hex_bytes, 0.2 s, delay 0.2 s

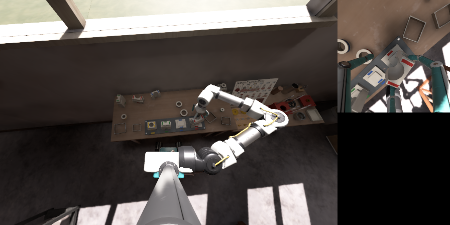R 238 922 313, 4 99 -10, 38 -11 -92, 114, tips 0 -74 200, 53 25 201, -53 26 201. Base. Camera 1059, 0 93 36, 100 0 0

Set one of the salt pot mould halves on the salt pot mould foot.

81683D8498067F18D26EB800800800800800800800800800800800800
